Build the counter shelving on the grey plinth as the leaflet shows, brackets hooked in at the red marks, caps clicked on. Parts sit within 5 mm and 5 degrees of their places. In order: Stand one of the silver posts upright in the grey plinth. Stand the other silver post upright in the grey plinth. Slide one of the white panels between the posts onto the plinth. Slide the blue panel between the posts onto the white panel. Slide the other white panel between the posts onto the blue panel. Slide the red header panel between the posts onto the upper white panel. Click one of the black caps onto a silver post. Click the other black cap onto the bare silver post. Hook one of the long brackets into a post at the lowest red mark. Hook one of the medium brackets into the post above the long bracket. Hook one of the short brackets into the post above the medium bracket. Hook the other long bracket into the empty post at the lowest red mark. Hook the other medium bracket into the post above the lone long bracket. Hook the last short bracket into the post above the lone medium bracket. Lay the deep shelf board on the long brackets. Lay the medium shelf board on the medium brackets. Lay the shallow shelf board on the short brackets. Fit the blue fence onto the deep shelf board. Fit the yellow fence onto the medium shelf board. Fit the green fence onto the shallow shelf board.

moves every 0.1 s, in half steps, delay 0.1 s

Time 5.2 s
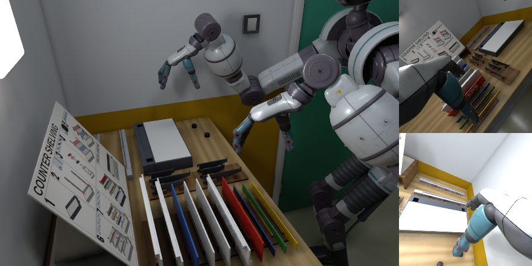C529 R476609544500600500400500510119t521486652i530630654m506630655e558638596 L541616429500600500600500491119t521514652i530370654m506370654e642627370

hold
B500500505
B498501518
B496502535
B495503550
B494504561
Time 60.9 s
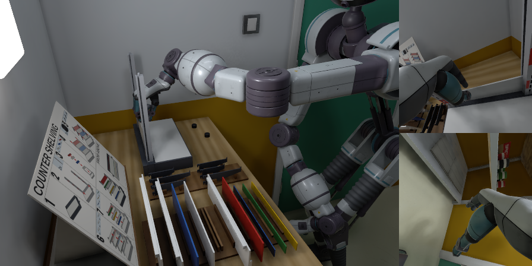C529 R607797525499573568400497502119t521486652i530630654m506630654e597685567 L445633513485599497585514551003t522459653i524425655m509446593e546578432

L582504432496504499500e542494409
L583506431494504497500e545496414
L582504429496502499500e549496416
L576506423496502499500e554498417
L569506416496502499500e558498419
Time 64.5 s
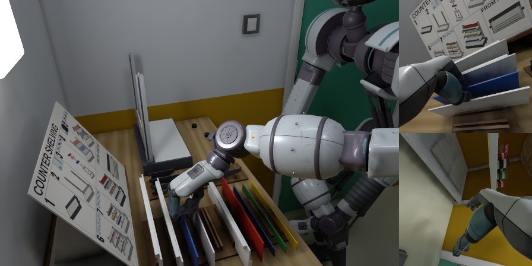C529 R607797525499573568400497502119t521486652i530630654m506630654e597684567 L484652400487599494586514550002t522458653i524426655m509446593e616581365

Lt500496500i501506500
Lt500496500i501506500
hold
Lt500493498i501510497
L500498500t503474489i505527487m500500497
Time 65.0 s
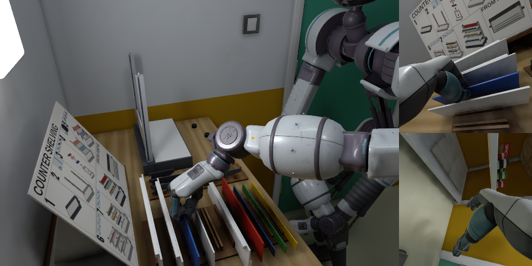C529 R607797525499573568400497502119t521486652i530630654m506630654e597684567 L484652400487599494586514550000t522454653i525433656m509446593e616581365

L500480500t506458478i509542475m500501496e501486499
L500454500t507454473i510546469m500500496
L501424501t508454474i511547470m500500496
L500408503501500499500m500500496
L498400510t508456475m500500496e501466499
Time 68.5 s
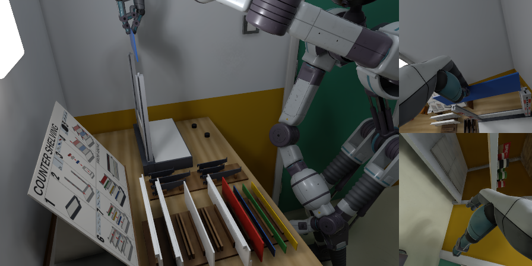C529 R607797525499573568400497502119t521486652i530630654m506630654e597684567 L437551521489599491586514549000t521451652i525435655m509444578e546530461

hold
L501500499
hold
hold
hold
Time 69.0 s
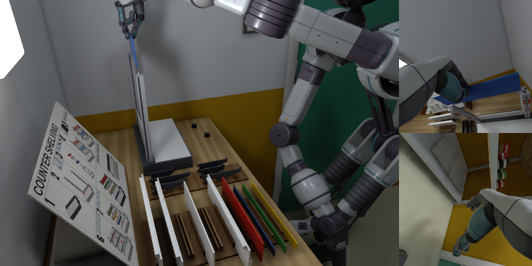C529 R607797525499573568400497502119t521486652i530630654m506630654e597684567 L437553521488599491586515549000t521451652i525435655m509444579e546531460

hold
L499498499
L499498499
hold
hold
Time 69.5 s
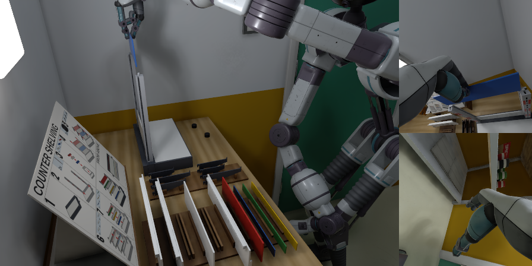C529 R607797525499573568400497502119t521486652i530630654m506630654e597684567 L436553521488599491586515549000t521451652i525435655m509444579e546531460

L503512503496498501500
L503524506494494503500
L500524506
L499516501
L500510497500498500500
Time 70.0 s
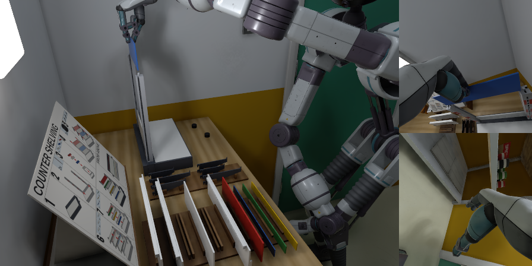C529 R607797525499573568400497502119t521486652i530630654m506630654e597684567 L436558522487598488584517551000t521451652i525435655m509444579e545533460

L499504496
L496502499500496500500
L496502501
L500508506501500501500
L501512504504502501500
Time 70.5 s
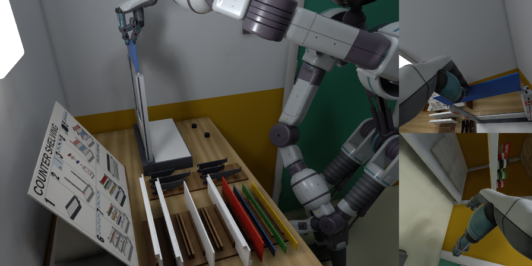C529 R607797525499573568400497502119t521486652i530630654m506630654e597684567 L436559522487598488583517553000t521451652i525435655m509444579e545533461

L500510500
L497504500503504500500
L497500500
L496500499501504501500
L499500499501500501500
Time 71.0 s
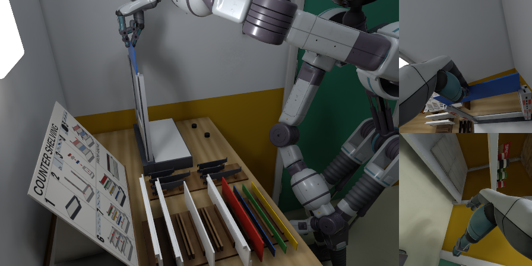C529 R607797525499573568400497502119t521486652i530630654m506630654e597684567 L435561522486599491585516551000t521451652i525435655m509444579e545535459

L504502499
L506502500500498500500
L503502500500498500500
L501506499503498500500
L500510494503500500500
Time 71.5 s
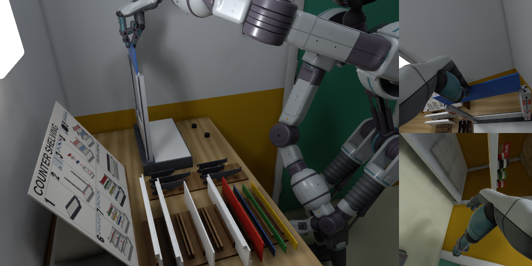C529 R607797525499573568400497502119t521486652i530630654m506630654e597684567 L436562522486599492584516553000t521451652i525434655m509444579e545536458

L500508494
hold
hold
hold
hold
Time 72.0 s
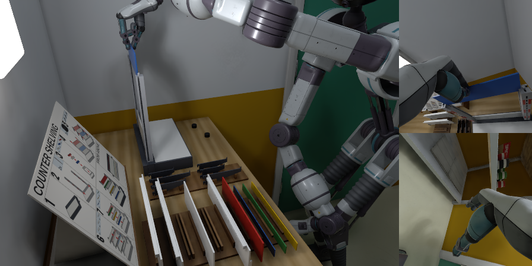C529 R607797525499573568400497502119t521486652i530630654m506630654e597684567 L436563521486599492584516552000t521451652i525435655m509444579e545536457

L499520499e502504493
L499544499e499516487
L500568500e495532483
L500580500e493538482
L499588499e492540483
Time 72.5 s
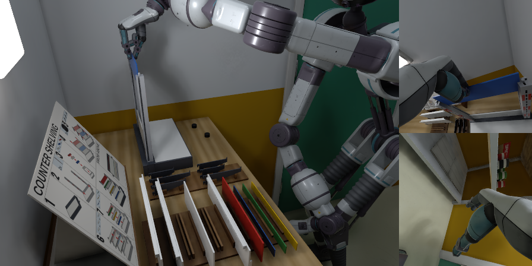C529 R607797525499573568400497502119t521486652i530630654m506630654e597684567 L436576521486599492584516552000t521451652i525435655m509444579e543542454

L499594499e492546486
L500596500t511456475e490548490
L500594500e492546491
L501594499e495546489
L501594499e493548493
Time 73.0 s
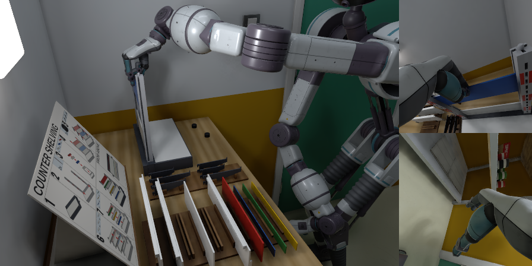C529 R607797525499573568400497502119t521486652i530630654m506630654e597684567 L436602521486599492584516552000t521451652i525435655m509444579e541555451

L500584500e493544498
L500572500e496538499
L500554500e496526501
L500538500
L503520500
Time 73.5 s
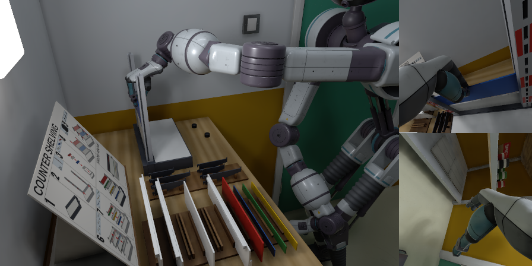C529 R607797525499573568400497502119t521486652i530630654m506630654e597685567 L435620521486599492584516552000t521451652i525435655m509444579e540564450

hold
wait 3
Lt506476490i505527488
L499500499t500499500i500501500
Lt500501500i500499500
L500496500
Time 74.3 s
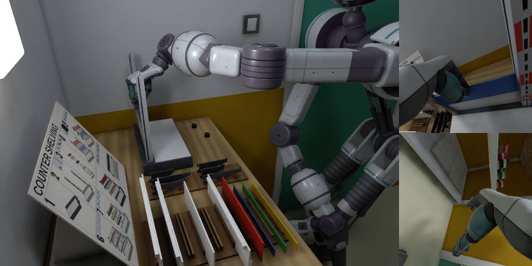C529 R607797525499573568400497502119t521486652i530630654m506630654e597685567 L436620521486599492584516552000t521452653i525433656m509444579e540564450

L500482500t501500499i500500499
L500464500t501500499i500500499
L500456500t501504499i500496499m500500501
L500462500t501507500i499492499m500501506
L499476501t500506501i499492500m500500506
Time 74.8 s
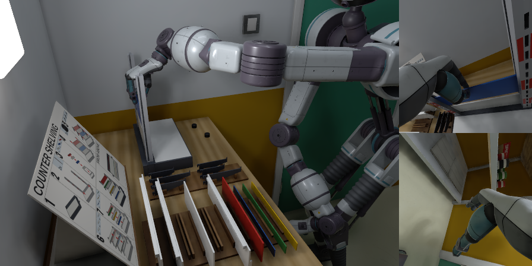C529 R607797525499573568400497502119t521486652i530630654m506630654e597685567 L436613521486599492584516552000t521456652i525430654m509444579e541561450

Lt500502502i499496501m500501505
Lm500503506
Li500501500m500502506
L504500499t500499500
L520494489m500500503e506488480
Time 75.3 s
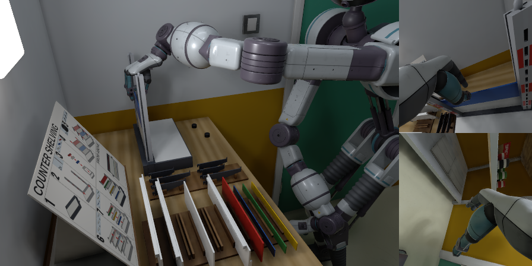C529 R607797525499573568400497502119t521486652i530630654m506630654e597685567 L435611521486599492584516552003t522459654i524425655m509447590e541560450

L540488475499502501500m500499502e515482452
L563478461499504501500m500499502e522478431
L577476450499506501500
L584468446499506501500
L590474446497506500500e540480414
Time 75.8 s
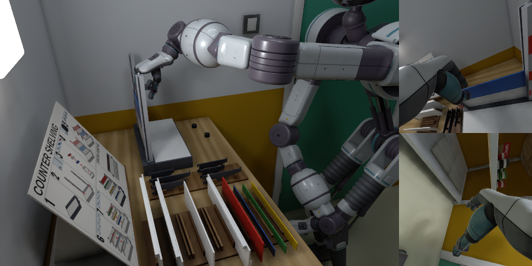C529 R607796525499573568400497502119t521486652i530630654m506630654e597684567 L450606512483598491585519549003t521459653i524425655m509446593e548555430

L587476443497506500500e545478414
L584480438497504500500e549486413
L579490426499504499500e555494410
L571502418e558502413
L558510410e561510416
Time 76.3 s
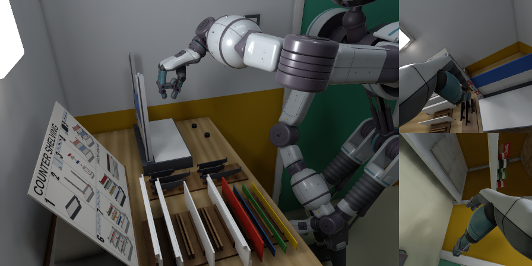C529 R607797525499573568400497502119t521486652i530630654m506630654e597685567 L473602495481598490587521545003t521459653i524425655m509446593e562553406

L547520407e565514418
L534536403e566522422
L524538404501500499500e566524430
L516546404503498497500e568530432
L513546404e567530437
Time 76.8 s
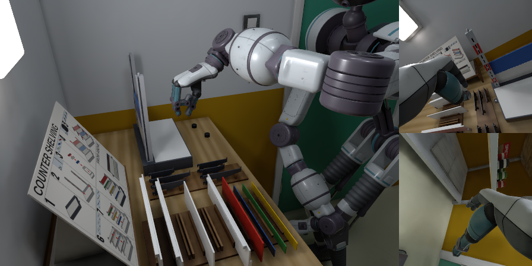C529 R607796525499573568400497502119t521486652i530630654m506630654e597684567 L484610469482598491587520545003t521459653i524425655m509446593e581559386

L513548404503498497500e567528446
Re501496499 L511542405e570524449
L513542404501498499500e570524452
L516556404e569530456
L510540404503498500500e568524461
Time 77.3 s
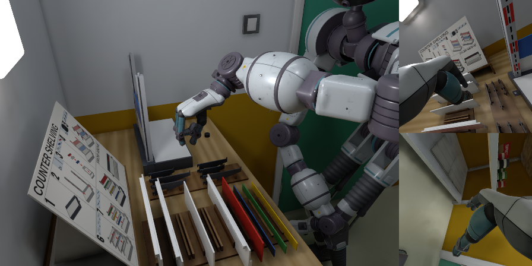C529 R607797525499573569400497502119t521486652i530630654m506630654e597685567 L488623443485599493587517547003t521459653i524425655m509446593e600566372

L511546405e566522467
L514550405501496499500e563520470
L514544405503496500500e565516473
L513544410
L510538415501500499500
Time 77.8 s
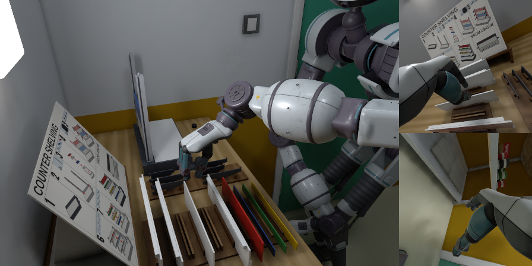C529 R607796525499573568400497502119t521486652i530630654m506630654e597684566 L491635416485599494586515549003t521459653i524425655m509446593e618571364

L509538435501498499500
L505520456
L503508477500500500500
hold
hold
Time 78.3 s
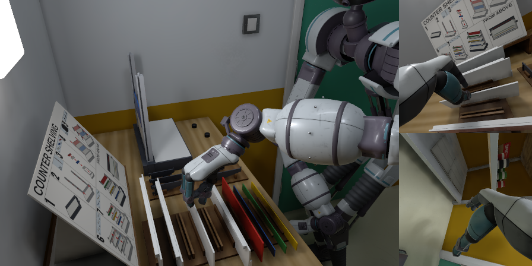C529 R607797525499573568400497502119t521486652i530630654m506630654e598684566 L493642403486599495586514550003t521459653i524425655m509446593e624574362

hold
hold
hold
L500522497
L500544497501500499500e491508503
L501552499e493508501
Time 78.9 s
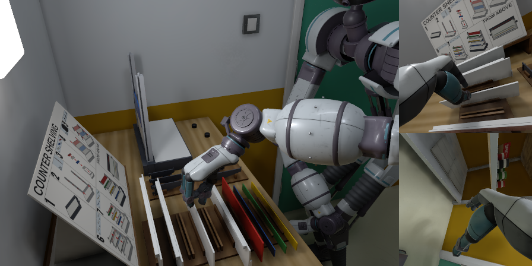C529 R607797525499573568400497502119t521486652i530630654m506630654e598684567 L494645403487599495586514550003t521459653i524425655m509446593e623575362

L500542500
L500522500
hold
hold
hold
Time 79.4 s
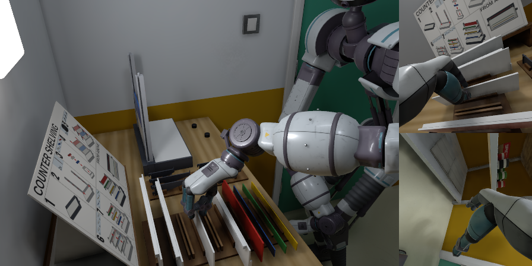C529 R607797525499573568400497502119t521486652i530630654m506630654e597685567 L494652403487599496586513550003t521459653i524425655m509446593e623576362

L500502500
hold
L500502500
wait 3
L500502500t500496500i500503500
Lt500495500i500504500
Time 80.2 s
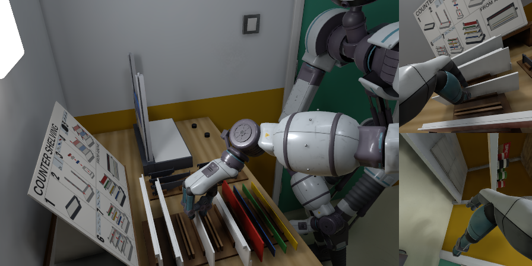C529 R607797525499573568400497502119t521486652i530630654m506630654e597685567 L494652403487599496586513550003t521459653i524425655m509446593e623576362

L500502500t500495500i501504500
Lt500495500i501504500
Lt500495500i501504500
Lt500495500i500504500
Lt501491497i501508497
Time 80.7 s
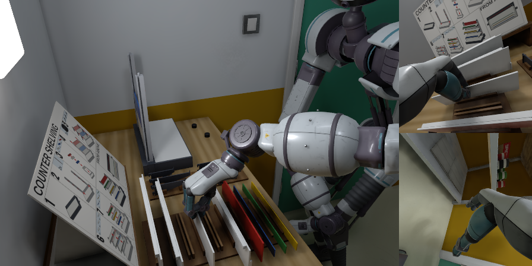C529 R607797525499573568400497502119t521486652i530630654m506630654e597685567 L494653403487599496586513550000t522452654i525430655m509446593e622576362

L500498500t503473488i505527488m500500497
L500480500t506457476i509541475m500501496
L500452500t507454472i510545471m500500496
L501424501t508454473i510546471m500500496
L501406504m500500496e507470499
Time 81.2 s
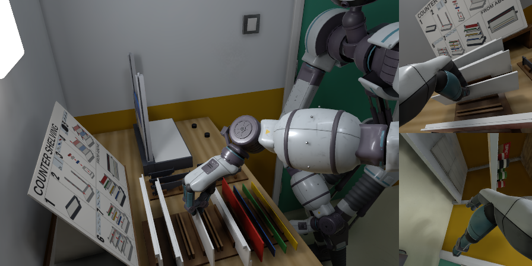C529 R607797525499573569400497502119t521486652i530630654m506630654e597685567 L494646403487599496586513550000t521448652i525432654m509446588e624574362

L498398513m500500496e499464501
L494400525m500500496e486470505
L487412546e469470511
L482418565m500500496
L479428579
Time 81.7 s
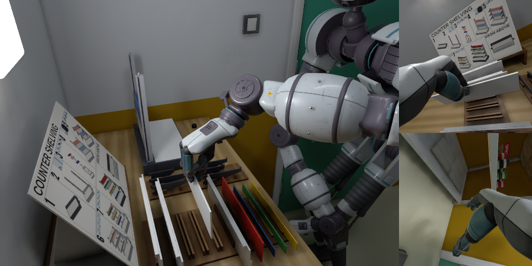C529 R607796525499573569400497502119t521486652i530630654m506630654e597684567 L492620411486599496586514550000t521448652i525432654m509446582e619565364

L479438585499500499500
L477440586m500498498e432464533
Re499500501 L476440587e430462537
L473440587e429464541
L473444584e429468544
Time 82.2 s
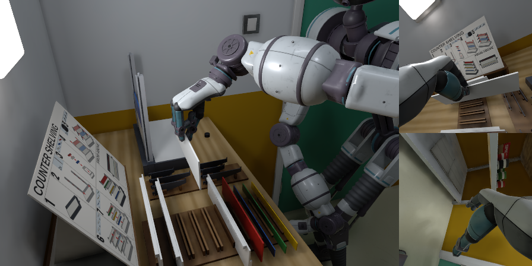C529 R607797525499573568400497502119t521486652i530630654m506630654e598685567 L485602434487599496586513550000t521448652i525432654m509444579e600557373

L469436583499500501500e431462550
L469442583e433460554
L468442584e433460560
L465442584e437460561
L463442583
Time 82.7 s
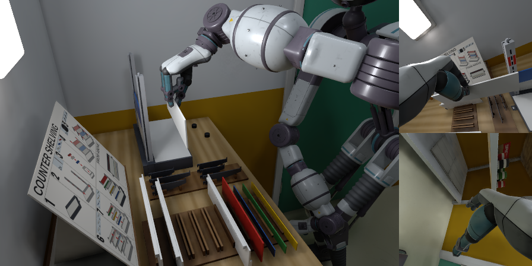C529 R607797525499573569400497502119t521486652i530630654m506630654e597685567 L476586457487599495586514550000t521448652i525432654m509444578e582546388

L463440583
L465444581
L465442581e449460574
L463440583e452456580
L465442584e453464581
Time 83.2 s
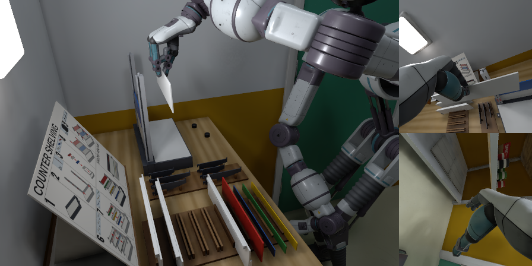C529 R607797525499573569400497502119t521486652i530630654m506630654e597685567 L466570480487599495586514550000t521448652i525432654m509444578e566536408

L463442583e455468586
L459444581499500501500e460466588
L452448580e463466594
L445450578497500500500e464472601
L438454574e464476610
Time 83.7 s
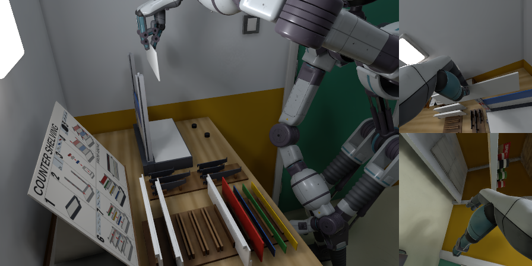C529 R607797525499573569400497502119t521486652i530630654m506630654e597685567 L454555502488599494586514550000t521448652i525432654m509444578e555527434

L432460571497500500500e469486611
L433478565e473492607
L440500558497502503500
L461522538497502503500t509455474
L483534517
